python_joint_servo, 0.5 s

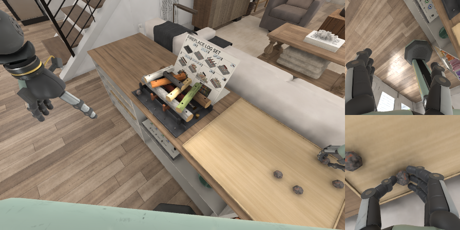R joints 77 68 -123 45 -43 32 51, 446 -714 34, 14 8 -99, 85 50 16, 27, tips 0 -21 144, 23 17 145, 0 23 147, -23 19 145. L joints 160 62 -140 131 -84 31 -123, 376 342 383, 0 0 -100, 0 -100 0, 126, tips 0 76 145, 23 -74 147, 0 -74 147, -23 -74 147. Torso joints 749. Base. Camera 128 5 733, 60 5 -80, 8 -100 0
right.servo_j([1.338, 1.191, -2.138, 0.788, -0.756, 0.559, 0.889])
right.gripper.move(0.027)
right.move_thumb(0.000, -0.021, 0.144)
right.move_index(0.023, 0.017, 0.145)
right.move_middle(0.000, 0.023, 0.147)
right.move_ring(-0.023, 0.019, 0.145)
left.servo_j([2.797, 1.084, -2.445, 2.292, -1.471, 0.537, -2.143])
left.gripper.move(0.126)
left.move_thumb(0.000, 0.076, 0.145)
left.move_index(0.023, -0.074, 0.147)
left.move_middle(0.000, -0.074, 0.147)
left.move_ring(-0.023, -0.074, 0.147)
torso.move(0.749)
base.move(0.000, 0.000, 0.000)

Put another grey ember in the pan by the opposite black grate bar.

right.servo_j([1.375, 1.215, -2.137, 0.826, -0.787, 0.533, 0.876])
right.gripper.move(0.011)
right.move_thumb(0.000, -0.014, 0.142)
right.move_index(0.023, 0.013, 0.145)
right.move_middle(0.000, 0.013, 0.144)
right.move_ring(-0.023, 0.015, 0.144)
left.servo_j([2.797, 1.085, -2.445, 2.293, -1.472, 0.537, -2.143])
